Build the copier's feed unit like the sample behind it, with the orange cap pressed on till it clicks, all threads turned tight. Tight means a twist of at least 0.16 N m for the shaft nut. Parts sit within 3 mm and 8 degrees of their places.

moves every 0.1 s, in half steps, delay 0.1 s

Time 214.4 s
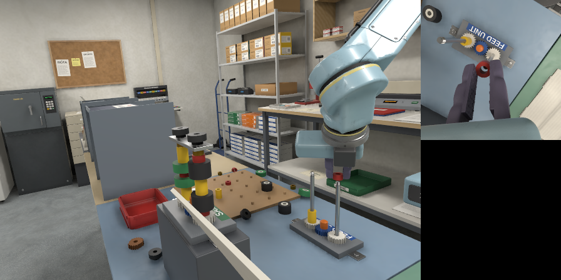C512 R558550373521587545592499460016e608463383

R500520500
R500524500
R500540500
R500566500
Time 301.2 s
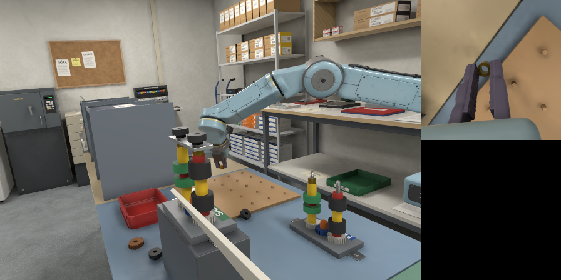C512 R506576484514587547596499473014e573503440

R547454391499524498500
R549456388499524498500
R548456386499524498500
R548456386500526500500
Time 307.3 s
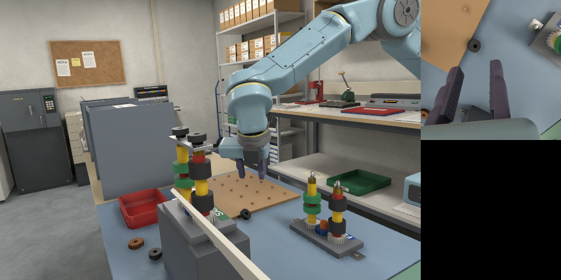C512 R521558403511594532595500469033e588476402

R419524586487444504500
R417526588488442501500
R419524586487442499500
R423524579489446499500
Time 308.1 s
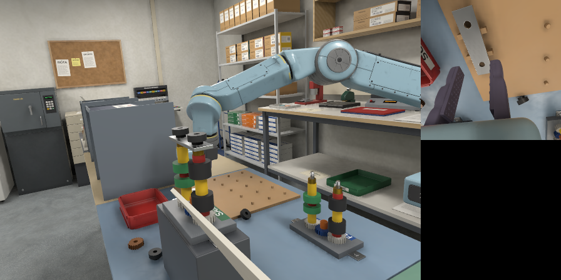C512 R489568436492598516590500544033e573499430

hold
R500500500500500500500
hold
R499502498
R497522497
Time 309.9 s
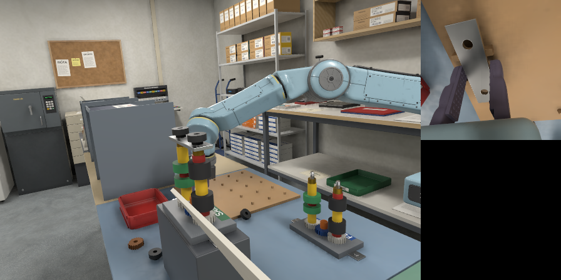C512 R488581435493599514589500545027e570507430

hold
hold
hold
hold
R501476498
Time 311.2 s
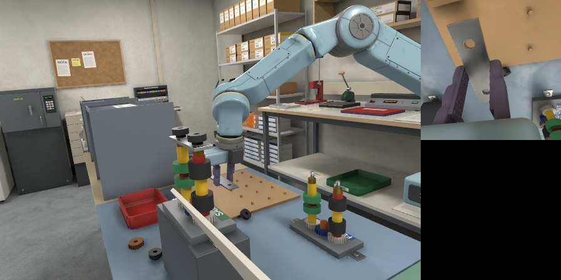C512 R508565417492599514589501545026e584477422

R587460419
R585458419500500500500
R585458419
R583460420
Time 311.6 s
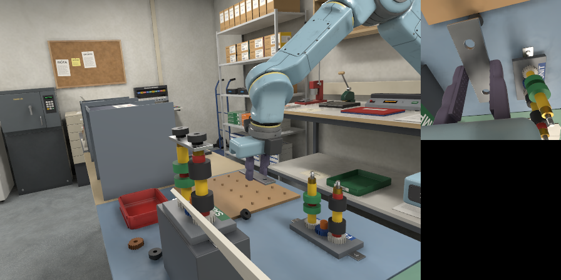C512 R526556399492599514590501544026e596463414

R584460422
R568466434500500500500
R553474451
R528486473
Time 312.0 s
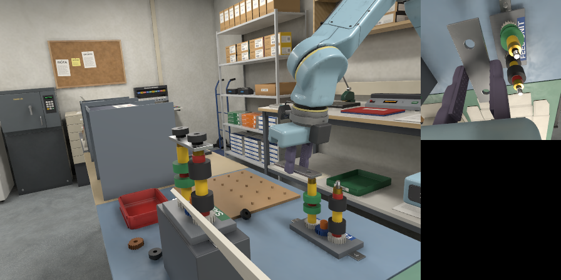C512 R543548383491599515590502545026e609453407

R510496491
R500500500
hold
R500500500
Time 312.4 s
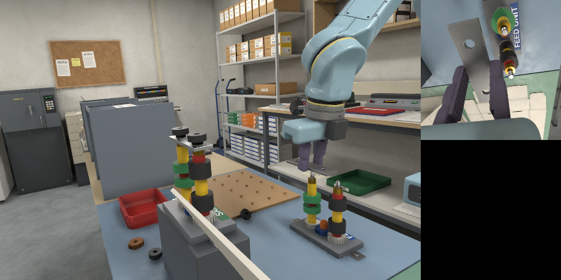C512 R547546380491599515590501544026e611451406

R512506505
R526512509501500502500
R532514511
R532516511501500502500
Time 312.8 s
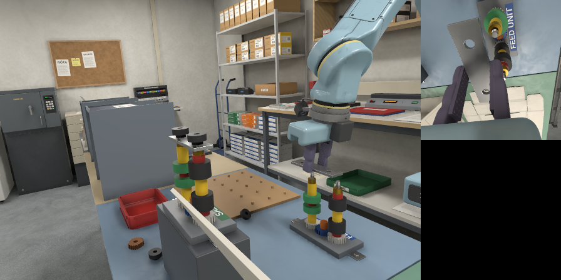C512 R550548381491598515590502544026e613450406

R524516510
R516512506
R507512502
R502512501
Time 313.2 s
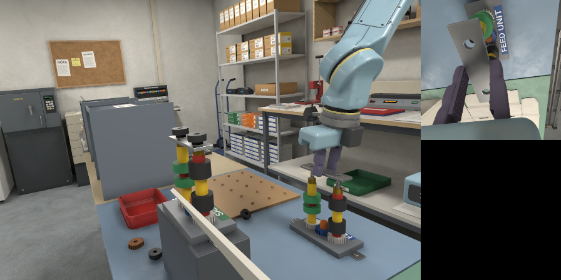C512 R555551383490598515590502544026e615449406

R500514500
R499514498
R499514498
R500512500
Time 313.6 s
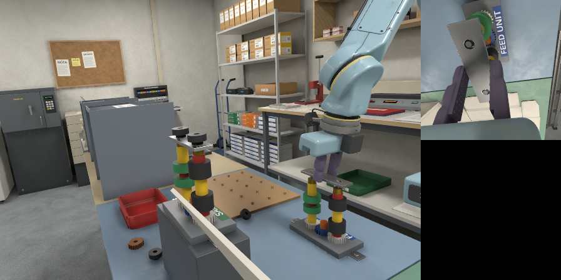C512 R555554383490598515590502544026e614450406

R500508500
hold
hold
R500500500498500501510
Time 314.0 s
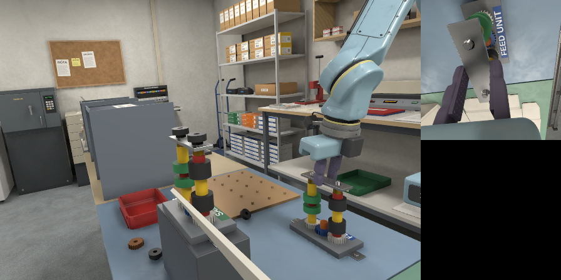C512 R555555383490598515590502544026e613450405

R500500500498500501505
hold
hold
hold
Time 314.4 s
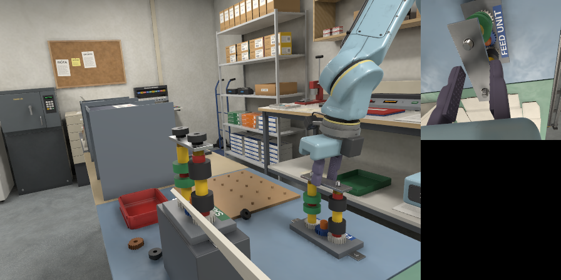C512 R555555383490598514590503544031e613450406

hold
R500478500
R499458502500502500500
R485450506496508499500
R466458512490516495500
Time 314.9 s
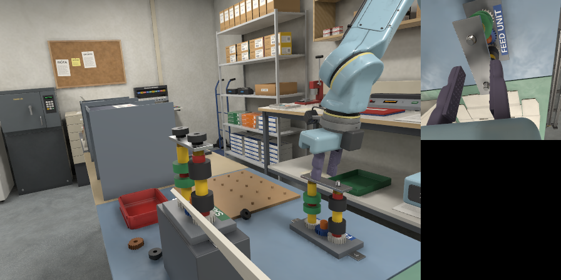C512 R555551383490598514590503544031e615449407

R435490519481528491500
R411520524472538489500
R398538528468544490500
R396540528467546493500
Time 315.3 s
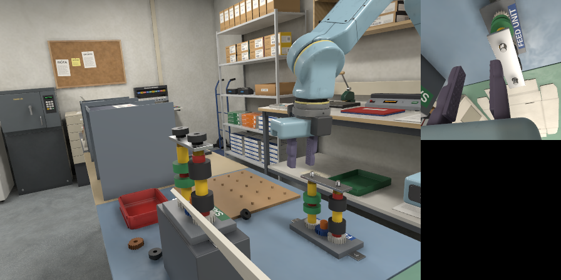C512 R542548386497600502597503525031e607453413

R393540520466548497500
R391544511465550500500
R391544496466548504500
R392546486467548508500
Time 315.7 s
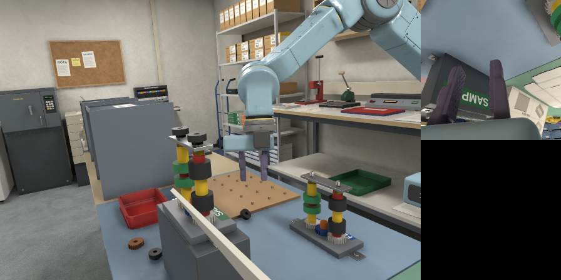C512 R519557390497597478599501489031e591468422

R392550473465550510500
R394548466466550512500
R396546464469548515500
R400546462474546518500
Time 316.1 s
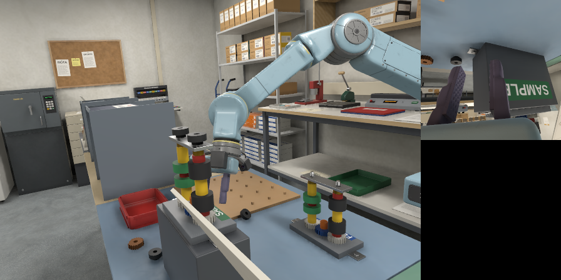C512 R496567386479589459589500455031e579486425

R420538467480538516500
R443526475485526513500
R469512486492514509500
hold
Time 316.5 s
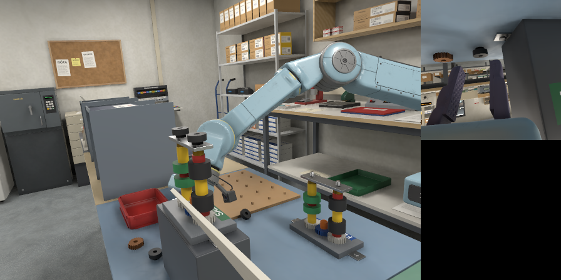C512 R478575379458578454573500432031e572502422

hold
hold
R483506486
R468512470
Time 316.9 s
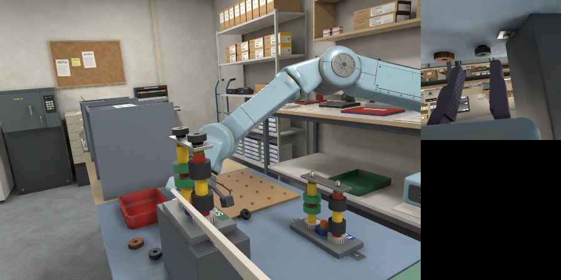C512 R478575379456578455572500431031e572501422

R462518461498500499500
R465516464
R471520473
R479528479
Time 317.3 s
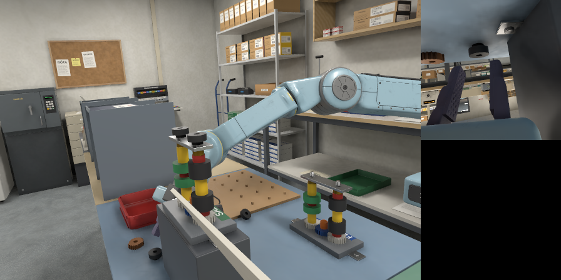C512 R470578372457577454572499431031e569515414

R489526491
R495522497
R500512500
R500506500
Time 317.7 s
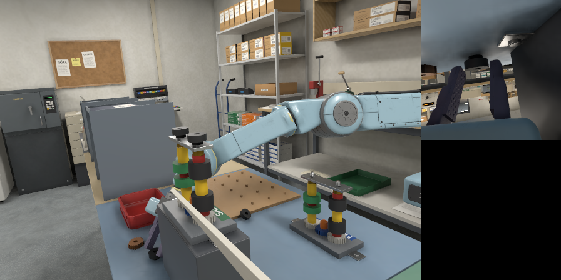C512 R467583369457577454572499431031e568527410

hold
hold
R500500500500500500468
hold
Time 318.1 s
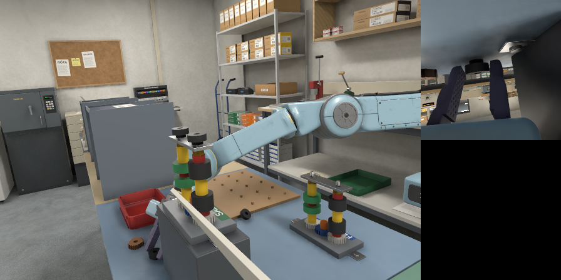C512 R467584369457577454572499431031e568527410

hold
hold
hold
hold
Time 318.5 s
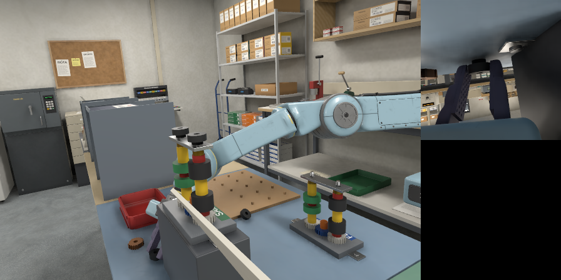C512 R467584369457577454572499431024e568527410

hold
hold
R512482511
R524462524502504499500
R539448534503512497500
